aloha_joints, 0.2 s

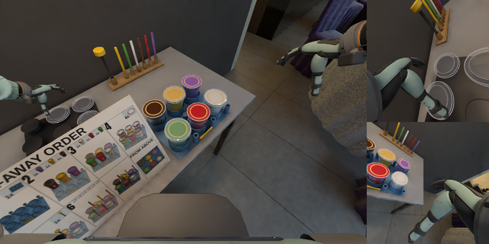R joints 56 98 -32 128 110 -79 61, 420 -288 327, 0 0 -100, 97 25 0, 81, tips 9 -24 96, 19 102 98, 3 101 103. L joints 50 85 -67 73 116 -36 -3, 526 534 105, 0 -1 -100, -100 9 0, 81, tips 13 22 97, 18 -101 97, 3 -101 98. Torso joints 288. Base. Head 0 52. Camera 108 1 584, 56 0 -83, 0 -100 0
[0.880, 1.486, -1.164, 1.277, 2.031, -0.634, -0.054, 1.00, 0.013, 0.022, 0.097, 0.018, -0.101, 0.097, 0.003, -0.101, 0.098, 0.984, 1.707, -0.552, 2.234, 1.923, -1.381, 1.069, 1.00, 0.009, -0.024, 0.096, 0.019, 0.102, 0.098, 0.003, 0.101, 0.103, 0.288, 0.000, 0.000, 0.000, 0.000, 0.900]

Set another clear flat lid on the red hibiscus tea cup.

[0.802, 1.454, -1.091, 1.152, 2.168, -0.667, -0.256, 1.00, 0.013, 0.023, 0.097, 0.018, -0.101, 0.097, 0.003, -0.101, 0.098, 0.984, 1.706, -0.553, 2.233, 1.923, -1.383, 1.069, 1.00, 0.009, -0.025, 0.096, 0.019, 0.102, 0.098, 0.003, 0.101, 0.104, 0.288, 0.000, 0.000, 0.000, -0.001, 0.900]
